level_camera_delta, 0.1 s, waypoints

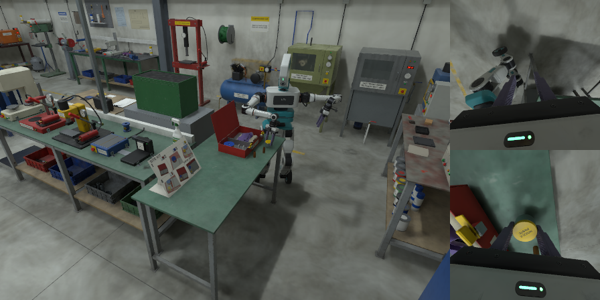R 404 1178 2171, -16 98 -11, 58 0 -82, 59. L 901 1069 2342, -29 95 6, -20 0 -98, 50. Base. Camera 1219, 0 50 87, 100 0 0

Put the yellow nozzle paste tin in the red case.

R455441468501500500490 L501500501500501500500 B500500500
